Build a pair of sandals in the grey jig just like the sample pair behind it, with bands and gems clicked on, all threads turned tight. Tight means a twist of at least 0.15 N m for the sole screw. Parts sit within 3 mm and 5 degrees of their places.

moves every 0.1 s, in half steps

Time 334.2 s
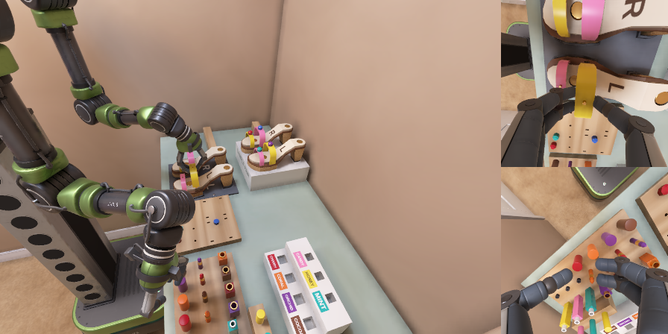C540 R459645310500600500532500595028t500476629i512522630m488522631e386607355 L451649428500600500596500528021t500519644i512481646m488481646e356607459

hold
hold
hold
L502512500498502502500
L502520500498502504500
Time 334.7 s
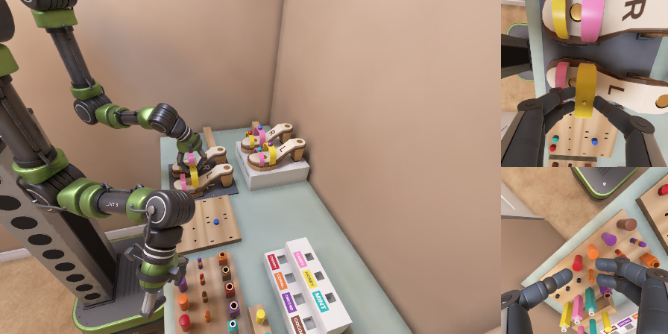C540 R459645310500600500532500595028t500476629i512522630m488522631e386607355 L451650429500600500596500528021t500519644i512481646m488481646e356607459

L502526500
L500524500
L500522500
L500518500
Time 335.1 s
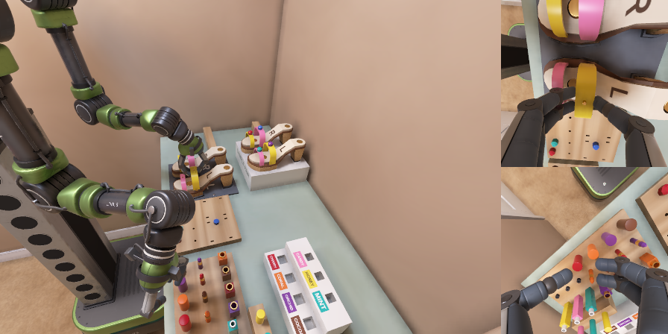C540 R459645310500600500532500595028t500476629i512522630m488522631e386607355 L451654429498600499596502528021t500519644i512481646m488481646e357607459

hold
L498508500
hold
hold
